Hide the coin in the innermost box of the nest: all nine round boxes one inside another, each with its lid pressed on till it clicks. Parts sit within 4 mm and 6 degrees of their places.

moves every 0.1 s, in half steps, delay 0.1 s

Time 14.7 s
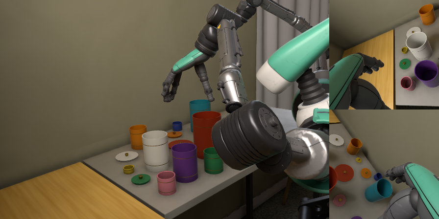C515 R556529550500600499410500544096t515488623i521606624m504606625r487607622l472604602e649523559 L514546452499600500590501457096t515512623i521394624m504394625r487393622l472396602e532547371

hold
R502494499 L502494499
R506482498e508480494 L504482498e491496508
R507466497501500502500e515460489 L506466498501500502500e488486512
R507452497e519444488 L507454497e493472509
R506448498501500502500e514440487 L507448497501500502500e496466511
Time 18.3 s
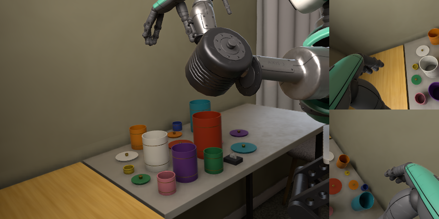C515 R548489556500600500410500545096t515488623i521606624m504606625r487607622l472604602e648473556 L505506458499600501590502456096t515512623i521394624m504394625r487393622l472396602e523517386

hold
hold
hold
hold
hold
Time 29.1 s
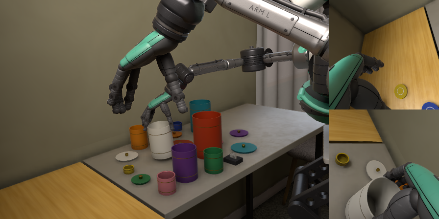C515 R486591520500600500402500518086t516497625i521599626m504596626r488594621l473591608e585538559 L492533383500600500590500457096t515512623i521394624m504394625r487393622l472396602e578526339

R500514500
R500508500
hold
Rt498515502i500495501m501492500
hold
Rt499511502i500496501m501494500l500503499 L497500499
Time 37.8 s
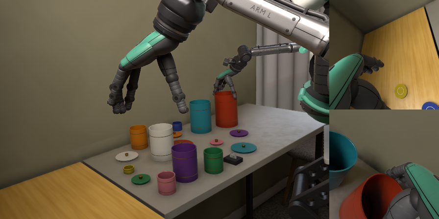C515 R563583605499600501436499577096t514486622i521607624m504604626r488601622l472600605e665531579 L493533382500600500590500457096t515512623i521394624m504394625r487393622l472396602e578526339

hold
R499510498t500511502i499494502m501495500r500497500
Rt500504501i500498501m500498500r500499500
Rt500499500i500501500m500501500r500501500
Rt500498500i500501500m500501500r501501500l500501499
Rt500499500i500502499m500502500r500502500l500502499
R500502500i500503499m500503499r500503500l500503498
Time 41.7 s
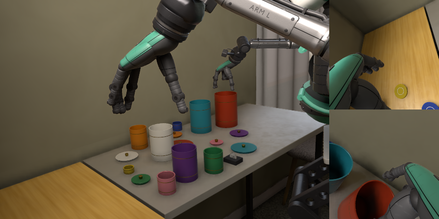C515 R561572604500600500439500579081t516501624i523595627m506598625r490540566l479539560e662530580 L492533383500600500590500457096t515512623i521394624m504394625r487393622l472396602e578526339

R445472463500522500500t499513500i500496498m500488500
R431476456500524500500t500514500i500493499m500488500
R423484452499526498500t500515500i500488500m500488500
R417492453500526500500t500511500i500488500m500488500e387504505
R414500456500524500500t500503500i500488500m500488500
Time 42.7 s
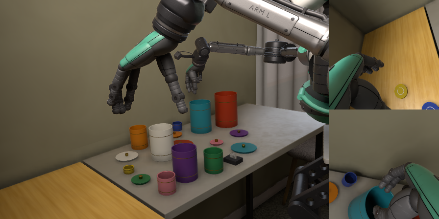C515 R520573585501600499476501597033t515523624i523572625m506570625r490540566l479539560e609535577 L492533383500600500590500457096t515512623i521394624m504394625r487393622l472396602e578526339

R419548489501518502500t500504499m500498499e412508453
R426554499501522502500t501510498i500495499m500495499r500500497l500500498
R436558512501524502500t500499500i500499500m500500501r500501500l500499500
R458564524501526502500m500502501l500500501
R482564534501526502500r500500501
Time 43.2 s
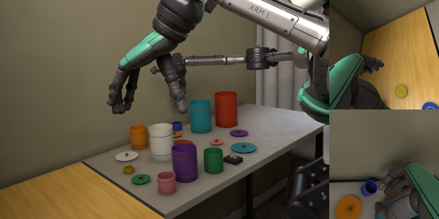C515 R502587585500600499497501600027t515526624i523568625m506568625r490540566l478539559e589539563 L492533382500600500590500457096t515512623i521394624m504394625r487393622l472396602e578526339

R499556538501524502500
R507548536501522502500
R508538529502518499500
R505532522502514499500
R504524515500510500500
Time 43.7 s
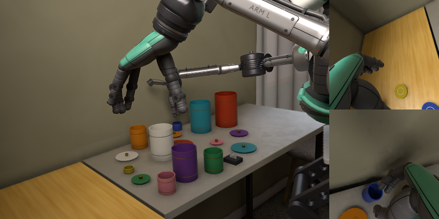C515 R503600593500600500515500599030t515524624i523569625m506570625r490540566l478539560e583543556 L492533383500600500590500457096t515512623i521394624m504394625r487393622l472396602e578526339

R503518512501506502500
R502508506501504502500
hold
hold
R500500500
R500504500t500502500i500498500m500497500
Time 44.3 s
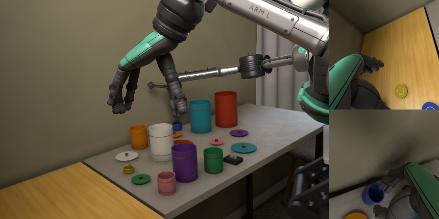C515 R503602595500600500519500598030t515524624i523569625m506570625r490540566l478539560e583544555 L492533382500600500590500457096t515512623i521394624m504394625r487393622l472396602e578526339

R499522498t500504500i500495500m500495500
R498540496499498498500t500504500m500495500
R499544498t500504500i500495500m500495500
R500536500t500503500i500495500m500495500
R500526500t500503500i500495500m500495500
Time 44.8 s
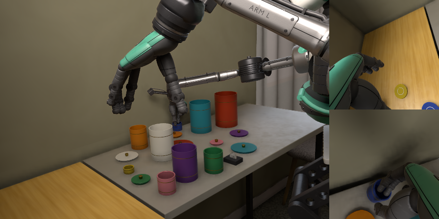C515 R503611594501600500518500598017t515530624i523562625m506562626r490540566l478539560e581548552 L492533383500600500590500457096t515512623i521394624m504394625r487393622l472396602e578526339

R500514500t500503500i500495500m500494500
R500506500t500504500i500495500m500494500
Rt500504500i500495500m500494500
Rt500504501i500494500m500494500
Rt500504501i500495500
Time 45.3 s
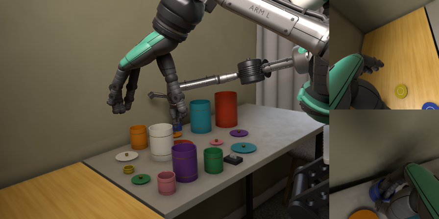C515 R503613594501600500518500598004t515535625i524554626m506553626r490540566l478539560e581548550 L492533383500600500590500457096t515512623i521394624m504394625r487393622l472396602e578526339

Rt500501499i500499499m500499499
Rt500506497i499498498m500498498r500500499l501500499
R500496500t501511496i499497498m500495497r500500497l501500497
R500490500t501512496i499495498
R502480499r500500497l501500497
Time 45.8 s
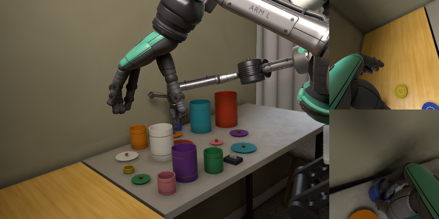C515 R503612594501600500518500598001t515537624i523553625m507552625r490540563l479539557e581548551 L492533383500600500590500457096t515512623i521394624m504394625r487393622l472396602e578526339

R502476499t501510497m499494497r500500497
R500482500l500500498
Rr500500497l500500498
hold
Rr500501497l500501498
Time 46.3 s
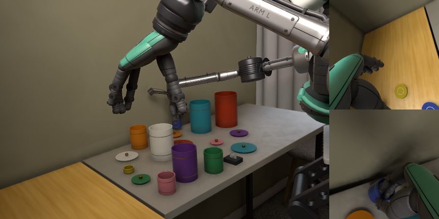C515 R503609594501600500518500598000t515537624i524552625m507552625r490540559l479540554e582547552 L492533383500600500590500457096t515512623i521394624m504394625r487393622l472396602e578526339

R500498500
R502488499500498500500
R501478497500494500500r500501499l500501498
R500470489500484500500e522484532
R497466477500474500500
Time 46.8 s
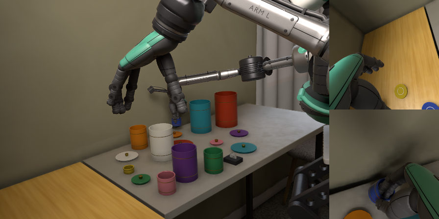C515 R503605593500600500512500599000t515537624i524552625m507552625r490541557l478541551e584545556 L492533383500600500590500457096t515512623i521394624m504394625r487393622l472396602e578526339

R496462469500468500500t502510497r499501499
R496462465500464500500
R497462462500462500500
R500466459498462501500
R505470455498462501500
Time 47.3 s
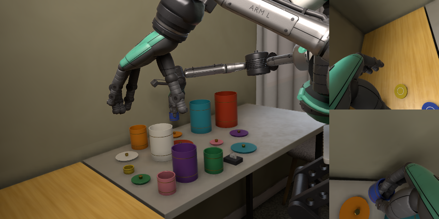C515 R502595584500600500480500598000t515537624i524552625m507552625r490542556l478541551e593543566 L492533383500600500590499457096t515512623i521394624m504394625r487393622l472396602e578526339

R508472449500464500500
R512478442500464500500
R519484438500462500500e533492525
R527490432500462500500e534492524
R533494425499462498500
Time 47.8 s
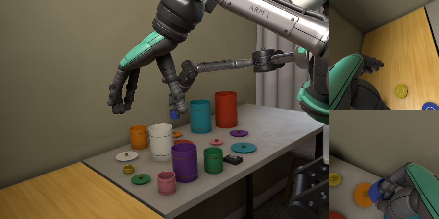C515 R506590568500600501447499585000t515537624i524552625m507552625r490542556l478541551e602541572 L492533383500600500590499457096t515512623i521394624m504394625r487393622l472396602e578526339

R539498418497464499500
R542504415498464501500
R546512415500462500500
R547518417499462498500
R546522419499462498500e524504509
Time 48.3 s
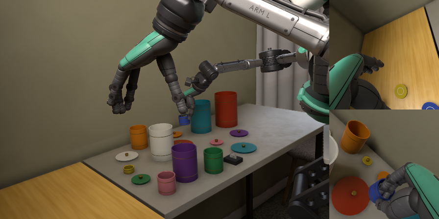C515 R517592545500600500421499562000t515537624i524552625m507552625r490542556l478541551e610543576 L492533383500600500590500457096t515512623i521394624m504394625r487393622l472396602e578526339

R548530423499462498500e521506508
R548542429500464500500e523512508
R547552436500464500500
R539556449497464499500
R529556461497466499500
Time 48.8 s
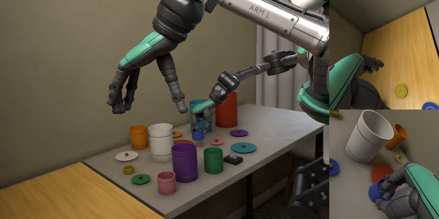C515 R529603527500600500405500532000t515537624i524552625m507552625r490542556l478541551e616547578 L492533382500600500590500457096t515512623i521394624m504394625r487393622l472396602e578526339

R518546477500474500500
R509534490500482500500
R501522497
R500516500
hold
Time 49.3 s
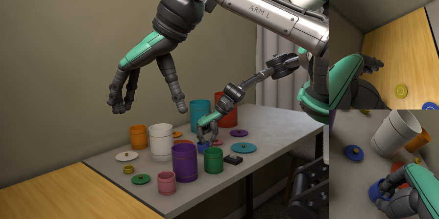C515 R532612524500600500402500518000t515537624i524552625m507552625r490542556l478541551e618550578 L492533383500600500590500457096t515512623i521394624m504394625r487393622l472396602e578526339

hold
hold
hold
hold
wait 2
Rt501505499i500498500m499497499
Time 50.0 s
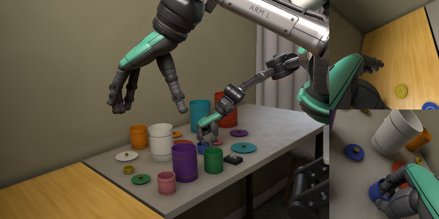C515 R532612524500600500402500518000t515537624i524552625m507552625r490542556l478541551e618550578 L492533383500600500590500457096t515512623i521394624m504394625r487393622l472396602e578526339

Rt500499500i500499500m500499500
Ri500501500m500501500
Rt500499500i500502500m500502500
Rt500499500i500503500m500503500
Rt500498500i500503500m500503500
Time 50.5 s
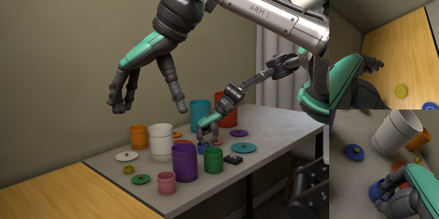C515 R532612524500600500402500518005t515534624i524555625m507554626r490542556l478541551e618550578 L492533383500600500590500457096t515512623i521394624m504394625r487393622l472396602e578526339

Rt500496500i500506500m500507500r500500503l500500502
Rt500498500r500499504l500499503
Rt499500500i500504500r501497504l501498506
Rt500501500r500499505
R501498502r500500504l500500503
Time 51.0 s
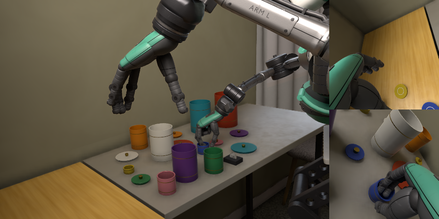C515 R532612524500600500402500518014t515532624i524561625m507561626r490540562l479539557e618550578 L492533383500600500590500457096t515512623i521394624m504394625r487393622l472396602e578526339

R503496501r500501503l500500502
R502490499r500500502
R502482499r500500502
R500474500l501500501
R498466501
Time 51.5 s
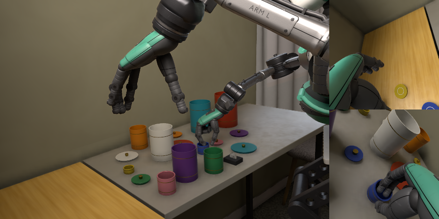C515 R532609524500600500402500518014t515532624i524561625m507561626r490540566l479539559e619549578 L492533383500600500590500457096t515512623i521394624m504394625r487393622l472396602e578526339

R498468501e497482503
hold
hold
hold
hold
R500488500500496500500t500495500i500506500m500506500
